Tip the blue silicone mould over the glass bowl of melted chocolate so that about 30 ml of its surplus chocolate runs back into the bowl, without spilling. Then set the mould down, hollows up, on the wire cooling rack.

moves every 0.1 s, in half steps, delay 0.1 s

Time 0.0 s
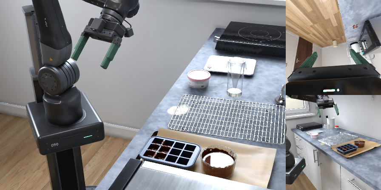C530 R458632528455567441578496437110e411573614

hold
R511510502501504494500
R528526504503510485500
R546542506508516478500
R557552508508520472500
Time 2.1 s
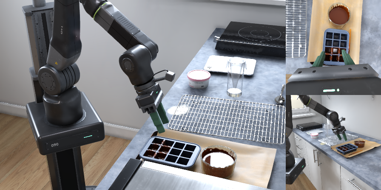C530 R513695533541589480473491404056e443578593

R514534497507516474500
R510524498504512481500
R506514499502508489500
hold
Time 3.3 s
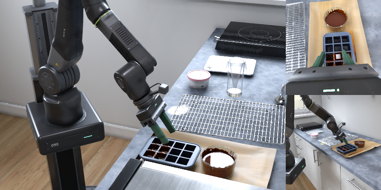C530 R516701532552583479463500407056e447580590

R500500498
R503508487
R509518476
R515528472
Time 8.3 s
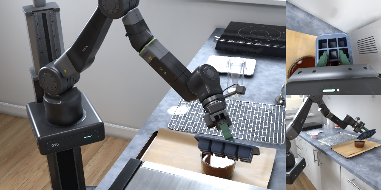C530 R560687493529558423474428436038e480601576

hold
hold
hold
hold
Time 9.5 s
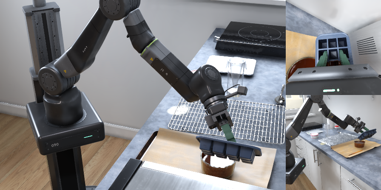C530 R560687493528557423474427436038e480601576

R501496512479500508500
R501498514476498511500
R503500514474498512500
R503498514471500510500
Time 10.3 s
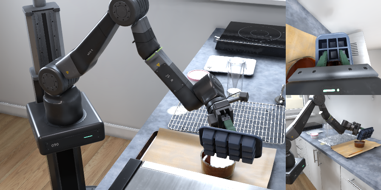C530 R562687498522527406488406469038e489609577

R503494514475500509500
R503494514475500509500
R503492512477500509500
R503492512479500508500
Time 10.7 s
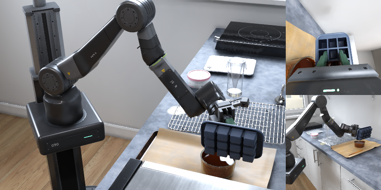C530 R563686501521511403495401488038e493613577

R500488510483500508500
R500488510485500507500
R500486508487500505500
R499486506489500504500
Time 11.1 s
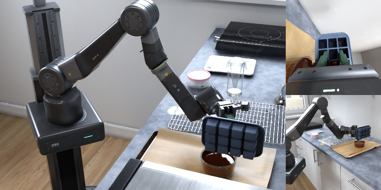C530 R564684503521500402501400500038e495616577

R499490504493500504500
R498494502496500501500
hold
R496498501
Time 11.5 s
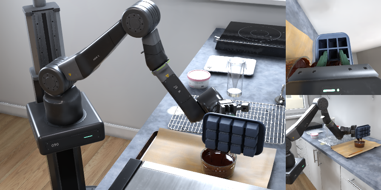C530 R565683504521496402502400505038e495616577

hold
hold
hold
hold
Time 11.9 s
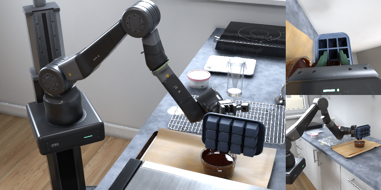C530 R565683504521496402502400505038e495616577

hold
hold
hold
hold
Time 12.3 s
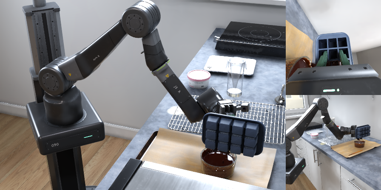C530 R565683504521496402502400505038e495616577

hold
hold
hold
hold
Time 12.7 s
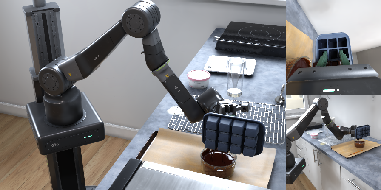C530 R565683504521496402502400505038e495616577

hold
hold
hold
hold
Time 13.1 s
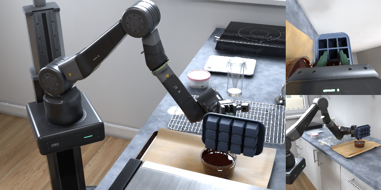C530 R565683504521496402502400505038e495616577

hold
hold
R495504495509500496500
R494512489519500492500
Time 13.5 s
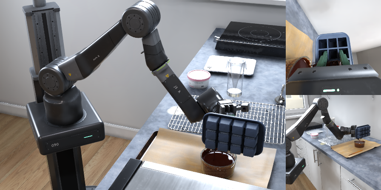C530 R565683504521497402502400504038e495616577

R491512488524500489500
R489510488528500488500
R489504486532500487500
R490500484534500487500
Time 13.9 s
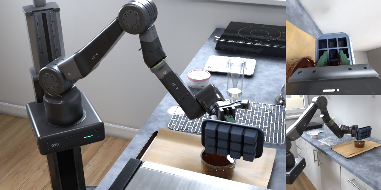C530 R563686501521514403494401484038e491611577

R490500484534500487500
R491500486534500485500
R489498486534500485500
R491496486534500487500
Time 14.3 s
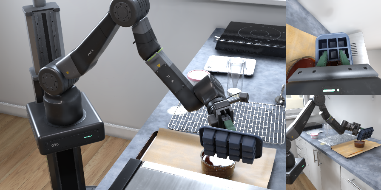C530 R562687497524536410483410459038e484605577

R491496488534500487500
R492498490534500485500
R492498490534500485500
R492502490534500487500
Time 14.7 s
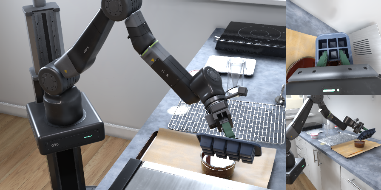C530 R560687494529556422474426438038e479601576

R492504491534502487500
R493504495534502485500
R494506501534500485500
R496510509534500487500
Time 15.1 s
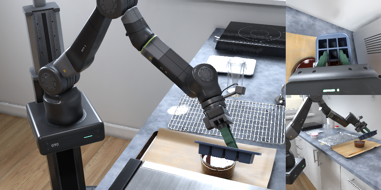C530 R559688492535570438467448421038e477599575

R502512526534500487500
R506512546534500487500
R509510572534498487500
R516510593532498487500
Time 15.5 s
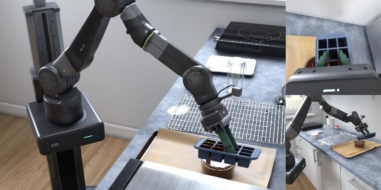C530 R561691499543580458463473411038e475597577

R518510605529498490500
R519510608523496491500
R519508608515494493500
R517508609511496496500
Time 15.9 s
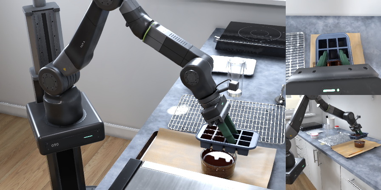C530 R565694521551582474464493407038e474594585

R517506609510496498500
R519506606508496498500
R519506606506496499500
R519506606502494500500
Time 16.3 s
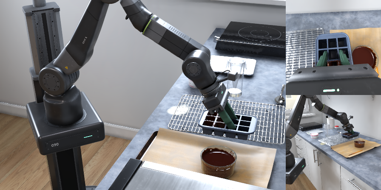C530 R569696545552583481467499406038e474592594

R518510605
R517512601502496498500
R515516591
R513520579500498500500
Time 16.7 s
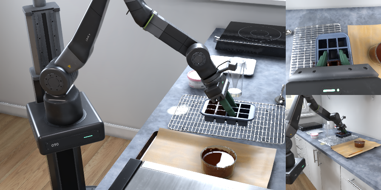C530 R574699567554583483470500405038e476591603

R509526563
R508528545
R503530526
R500528510
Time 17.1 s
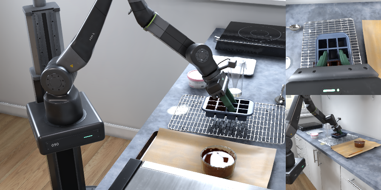C530 R576705579553583483470500405038e480594608

R498518502
R496510501
R496508501
R498506498
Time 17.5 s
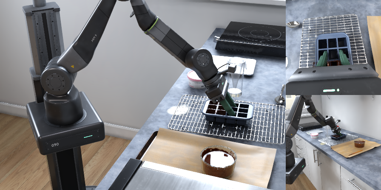C530 R576709580554583483470500404038e482596607

hold
hold
R498498500
hold
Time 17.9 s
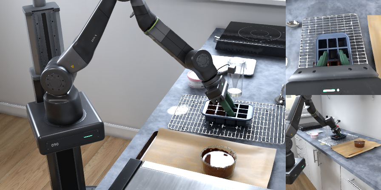C530 R576709580554583483470500404038e482596607

hold
hold
R498500500500500500518
hold
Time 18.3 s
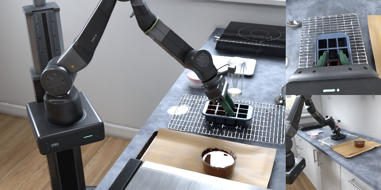C530 R576709580554583483470500404038e482596607

hold
hold
R498496498
R494486499
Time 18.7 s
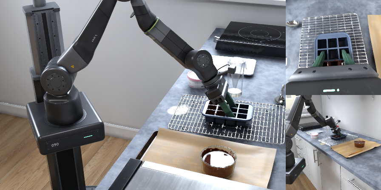C530 R576710580553583483470500404056e482596607

R490474502
R483458506
R477444507
R469430509
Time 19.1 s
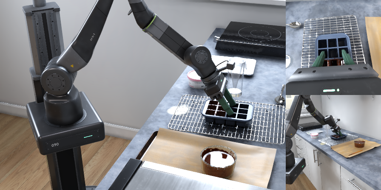C530 R574703581554583483470500404056e476591608

R464420512
R460418513
R460424513
R465436509
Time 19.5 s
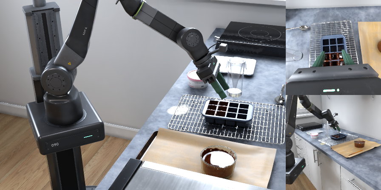C530 R566686583554583483470500404056e460582610

R473448508
R483468506
R492486502
hold
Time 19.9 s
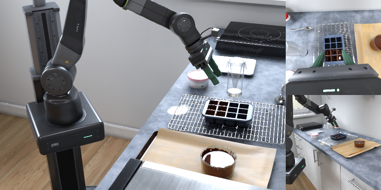C530 R561677585554583483470500404056e453580611

hold
hold
hold
hold
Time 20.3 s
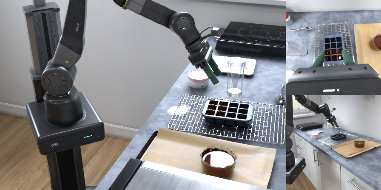C530 R561677585553583483470500404056e453580611

R500498498
hold
R498500498
hold
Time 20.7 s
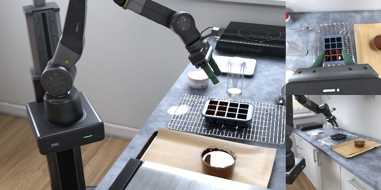C530 R561677585553583483470500404056e453580611

hold
hold
hold
hold
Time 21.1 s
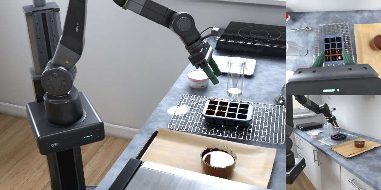C530 R561677584553583483470500404056e453580611

hold
hold
hold
hold
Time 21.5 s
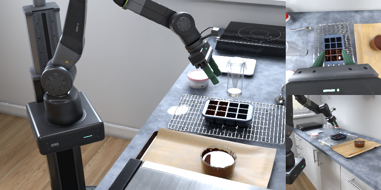C530 R561677584553583483470500404056e453580611

hold
hold
hold
hold
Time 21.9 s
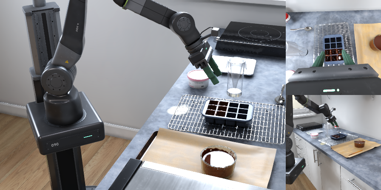C530 R561677584553583483470500404056e453580611

hold
hold
hold
hold
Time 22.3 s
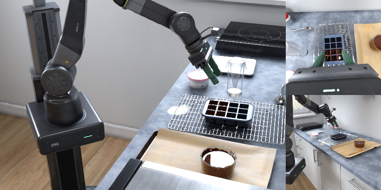C530 R561677584553583483470500404056e453580611

done
